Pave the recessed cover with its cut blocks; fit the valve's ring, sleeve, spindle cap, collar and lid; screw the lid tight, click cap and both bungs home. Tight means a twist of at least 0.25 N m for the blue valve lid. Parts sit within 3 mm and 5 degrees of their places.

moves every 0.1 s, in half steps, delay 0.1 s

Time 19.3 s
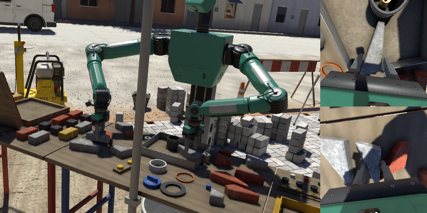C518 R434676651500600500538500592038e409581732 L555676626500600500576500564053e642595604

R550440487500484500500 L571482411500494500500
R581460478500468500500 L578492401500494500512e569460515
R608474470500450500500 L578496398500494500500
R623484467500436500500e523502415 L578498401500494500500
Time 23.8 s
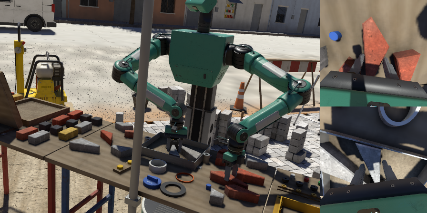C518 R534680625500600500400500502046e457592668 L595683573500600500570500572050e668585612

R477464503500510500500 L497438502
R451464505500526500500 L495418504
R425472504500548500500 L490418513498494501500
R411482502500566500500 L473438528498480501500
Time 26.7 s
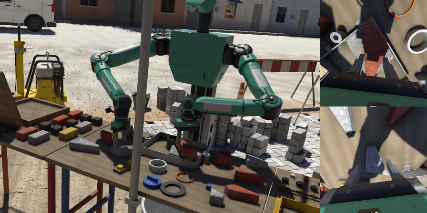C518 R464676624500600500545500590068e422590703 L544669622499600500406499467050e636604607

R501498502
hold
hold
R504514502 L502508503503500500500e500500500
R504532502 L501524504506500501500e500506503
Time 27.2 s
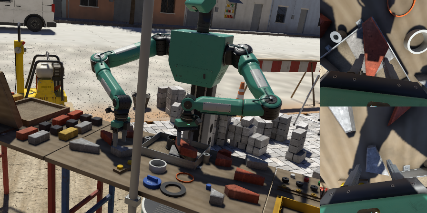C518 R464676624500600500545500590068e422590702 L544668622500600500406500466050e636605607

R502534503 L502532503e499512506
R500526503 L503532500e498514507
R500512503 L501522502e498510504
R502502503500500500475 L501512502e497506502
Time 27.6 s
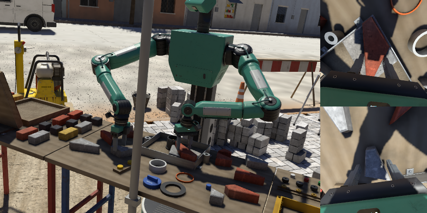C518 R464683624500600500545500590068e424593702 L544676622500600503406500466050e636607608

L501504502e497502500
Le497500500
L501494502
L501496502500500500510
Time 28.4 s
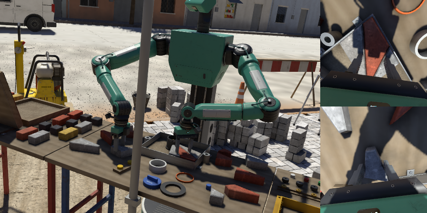C518 R465683624500600500545500590053e424594702 L544678622499600502406500466058e636608609

R501474502 L504482495497500500500
R503448500 L506468485494500499500
R504428502e487462500 L516464458496494501500
R509424506498504501500 L528470428498486501500
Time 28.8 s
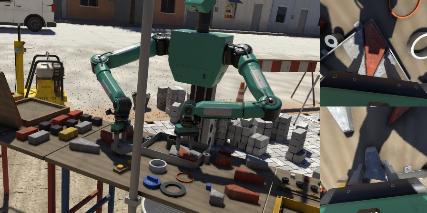C518 R465676624500600500545500590053e423591702 L545674619500600500406500466058e637606608

R528440517500528500500 L537482407500480500500
R549460528500554500500 L538490395500476500500
R555474533500574500500 L541494389500472500500
R554484532499584498500 L542496390500470500500e515482496
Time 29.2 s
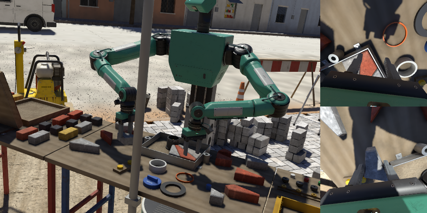C518 R472665628499600500568500573053e421586703 L553671597500600500413500451058e644601607

R551492531499586498500 L540496391500468500500e508482494
R549494531499588498500 L541496389499468498500
R546494528500590500500e509520496 L539498390497468500500
R545496529500590500500e511520494 L539498393498468501500
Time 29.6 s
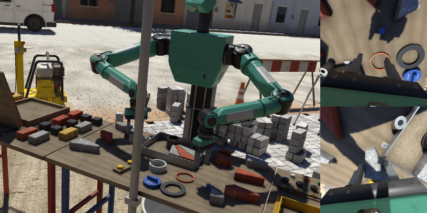C518 R483664635500600500599500516053e422591704 L561670572500600501427500431058e647597607

R545496526499588498500 L540498391500470500500
R543496527499586498500 L539502393499472498500
R542496529500588500500 L537508399497476500500
R545498529500588500500 L532516413498482501500
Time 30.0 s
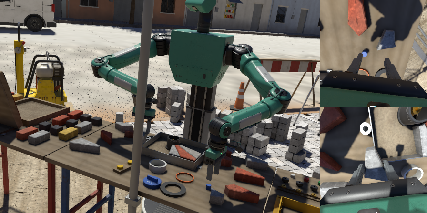C518 R492664640500600500587500451053e424596704 L570671548500600501445500417058e643596605

R547500529499588498500 L522522440497488500500
R549500531499590498500e522538499 L512524466499494498500
R553502533500590500500e525540496 L504516489
R554506534500584500500e530546497
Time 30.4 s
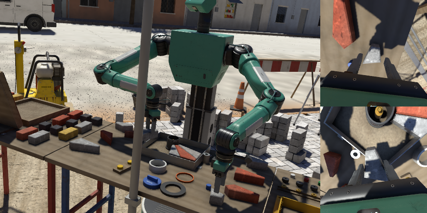C518 R503665646500600500537500407053e428605704 L574676535500600501452501412058e635597604

R549512531500564500500e527544499
R537516525500540500500e523532500
R518510514500520500500e513516500
R505502506
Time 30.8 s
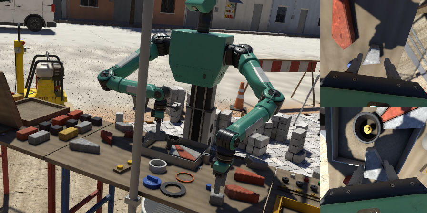C518 R512668652500600500498500400053e434614704 L575677536500600500452500413058e635597604

hold
hold
R501514502497500500500 L500514503
R501530502496500498500 L500530503
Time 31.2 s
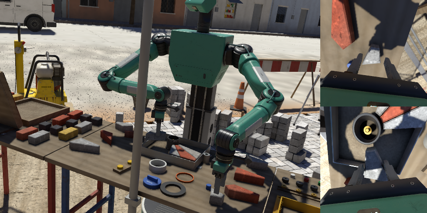C518 R512669652500600500495500400053e434615704 L574677535500600500452500413058e634597604

R500540503 L498534504
R498540504 L500526503
R498532504 L500512503
R498520504 L501500502498500501476
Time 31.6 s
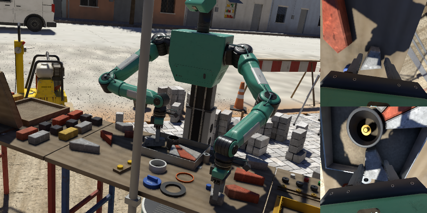C518 R512678652501600499495499400053e435618707 L574684536500600501452501413058e631600604

R498506504
L501498504
R500498503
R500500503500500500510
R500500503500500500509
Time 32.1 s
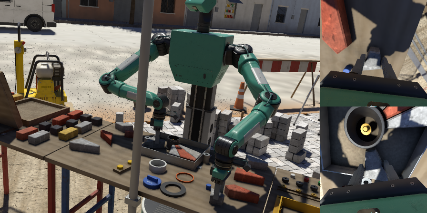C518 R512680652501600499495499400053e436619708 L574684535499600500452500413044e632600605

hold
hold
R500496503 L500494503
R498478501501500502500 L500474503
R490462500 L500448503
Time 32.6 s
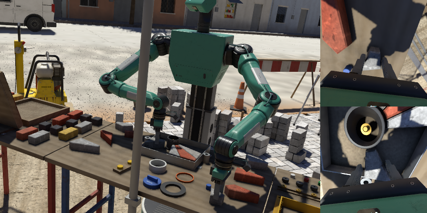C518 R512680652501600499495499400062e436619708 L574684536499600500452500413044e632600605

R466458495501502502500 L500424503
R439464489501504502500e464464512 L500414507
R408474482500506500500e453456528 L493426528500504500500
R386484476500510500509 L488448550500510500500
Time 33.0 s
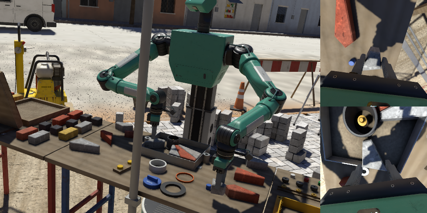C518 R505672651500600500493500400062e431614709 L574670536499600500451499413044e637595603

R377492473498512501500 L479466581500522500500
R378498475498512501500 L476476607500534500500
R378498475500514500500 L474484621502542499500
R378496475500516500500 L473490623502546499500
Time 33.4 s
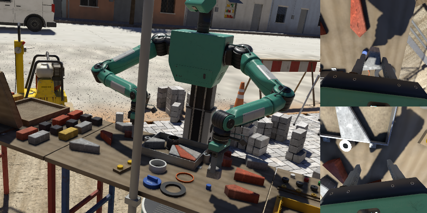C518 R479671644500600500485500401071e422606718 L570662552500600499438499422044e647592605

R377498473498514501500 L470494623502550499500
R378498472498514501500 L470496623502552499500
R379500474500514500500 L470496623503554500500e500500500
R379500474501512502500 L472494625501556502500
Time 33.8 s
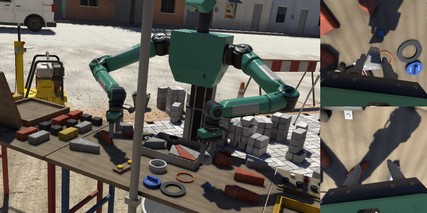C518 R452670638500600500474500403071e417601725 L564661578500600499414500449044e653593607

R382506474500510503500 L472494625500558500500
R396512476498508501500e501490482 L470494623502558499500
R425520484498506501500 L470494623502558499500
R458522491 L472494622502556499500
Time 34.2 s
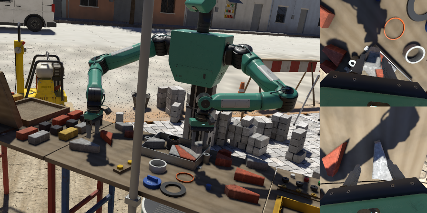C518 R426672632501600500466501406071e416598724 L558660605500600499400500490044e651594607

R483514498 L472496625500556500500
L473494623501554502500
R504498502 L474494621503550500500e433516491
L474494621502548499500
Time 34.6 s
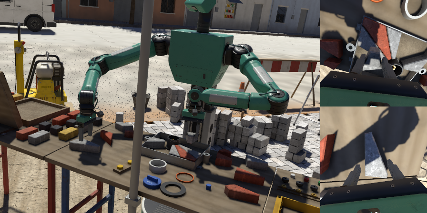C518 R420676630500600500465500406071e417599722 L552659632500600499405500532044e641598605

L473500616500542500500
L476508611500536500500
L483520586500526500500
L490532556500516500500
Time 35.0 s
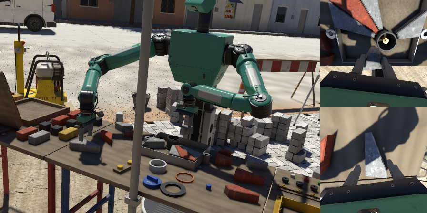C518 R420676630500600500465500406071e417599722 L546659657500600499421500561044e623604605

L498542527
L502542509
L503524500
hold
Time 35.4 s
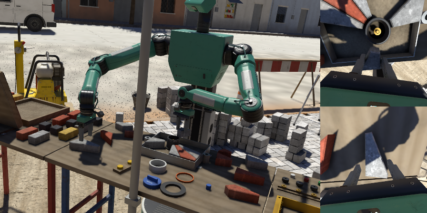C518 R420676630500600500465500406071e417599722 L544668665500600499425500567044e617611608

hold
hold
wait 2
R504496499 L506498498
hold
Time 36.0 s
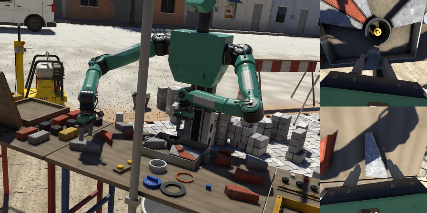C518 R420676630500600500465500406071e417599722 L544669665500600499425500567044e618611609

hold
hold
R503516500500502500500 L501514502501500502500e503500500
R504532499 L502532503e508506504
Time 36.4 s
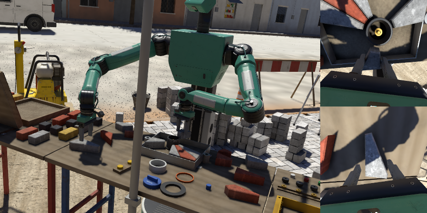C518 R421676630500600500465500406071e417599722 L544669664500600499425500567044e618611609

R504534502 L504542502501502502500
R504526502 L504542502
R502514503 L502532503
R501502502500500500475 L502520503
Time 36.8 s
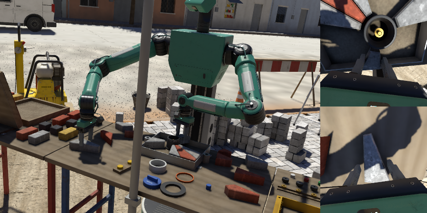C518 R421683630500600500464500407071e419602721 L544678665499600500426499567044e620613610

hold
R503496500 L503500500
hold
L503500500500500500510
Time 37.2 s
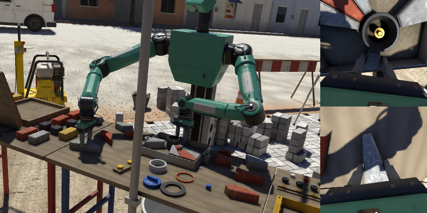C518 R421683630500600500464500407056e419602721 L544681665499600500426499567044e620615611

L503500500500500500508
hold
hold
R503492500 L504494502
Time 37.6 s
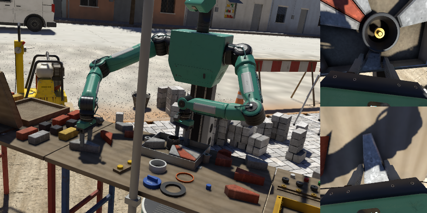C518 R421683630500600500464500407056e419602721 L544681665499600500426499567052e620615611

R503474500 L504478502499500498500
R503448500 L509462498
R503422500 L530458490499506498500
R507408502 L557462479500512500500
